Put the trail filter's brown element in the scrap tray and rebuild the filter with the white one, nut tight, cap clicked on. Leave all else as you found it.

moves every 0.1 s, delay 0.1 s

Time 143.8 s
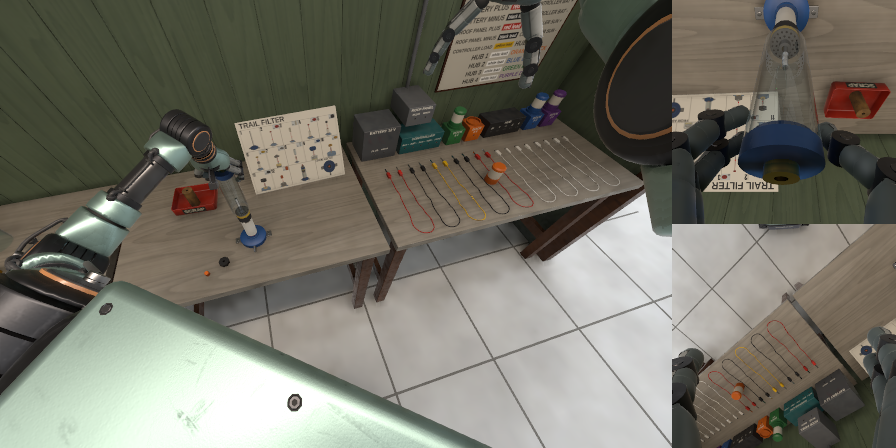C554 R556548362500600500407500536126t500425646i512574647m488574647e557516286 L418633388491591540402500479051t500534645i512465646m488467647e390594293

L501513499
L500528498501500500500
L500538497
L500537498501500500500
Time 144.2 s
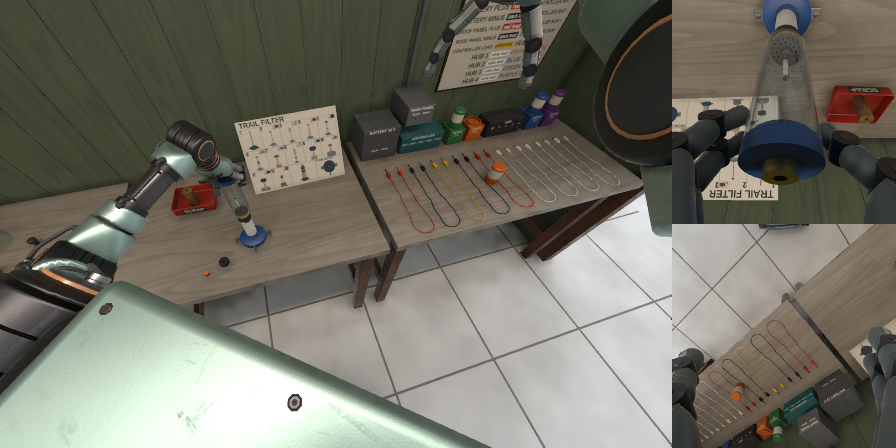C554 R556549362500600500407500536126t500425646i512574647m488574647e556516286 L418641388491591541402500479051t500534645i512465646m488467647e391597291

L500536498501500500500
L501531499
L501520498
L501510498501500500500
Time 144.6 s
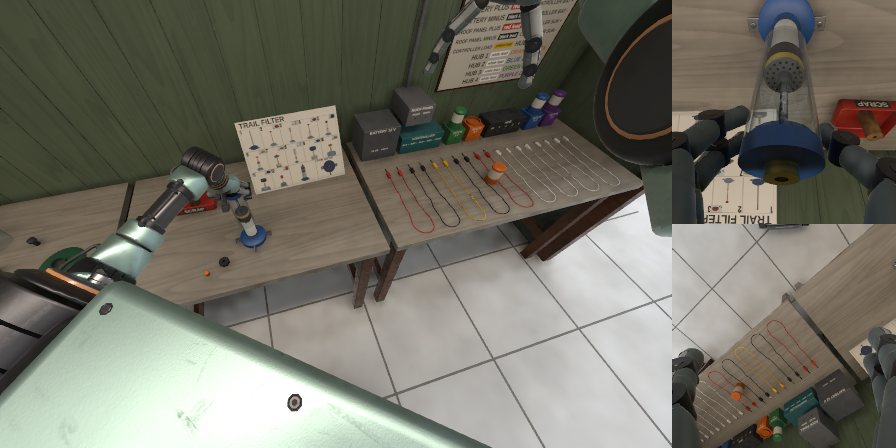C554 R556549362500600500407500536126t500425646i512574647m488574647e557516286 L418656388491591541402500479051t500534645i512466646m488467647e397605288

hold
hold
hold
hold
L501500498
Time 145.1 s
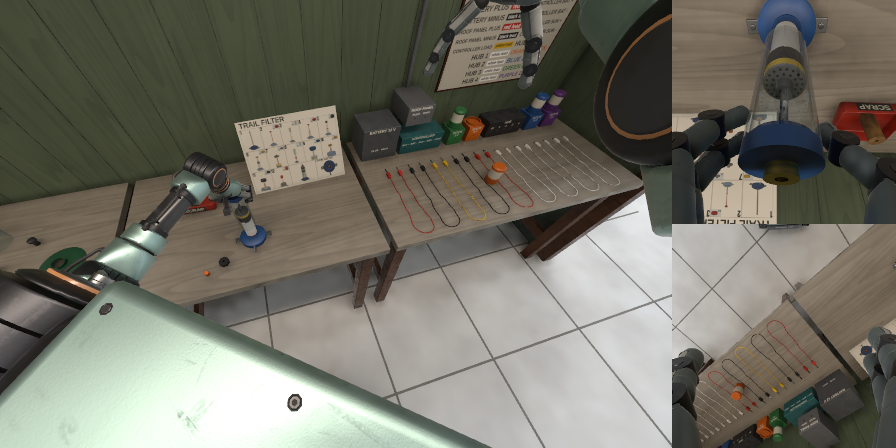C554 R556548362500600500407500536126t500425646i512574647m488574647e557516286 L418658388491590542402500479051t500534645i512466646m488467647e398606287

L501501498
L501502498
L500502499
L500502499
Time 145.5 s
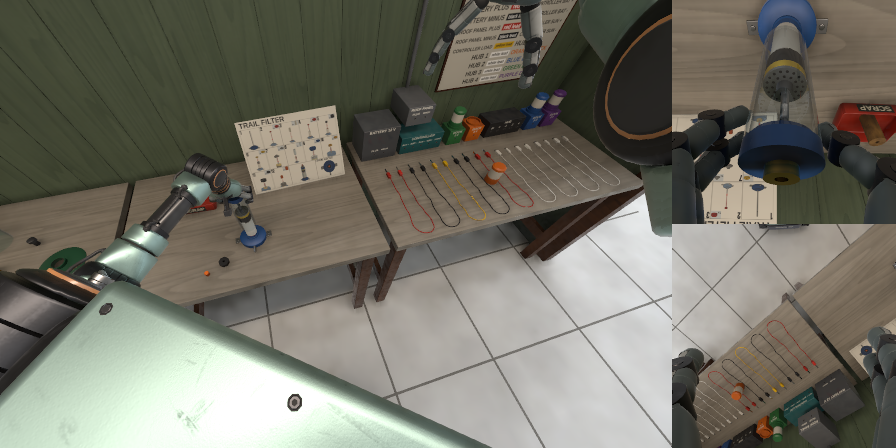C554 R556549362500600500407500536126t500425646i512574647m488574647e557516286 L418659388491590542402500479051t500534645i512466646m488467647e398607287

L500502498
L501505498
L501508498
L501510498
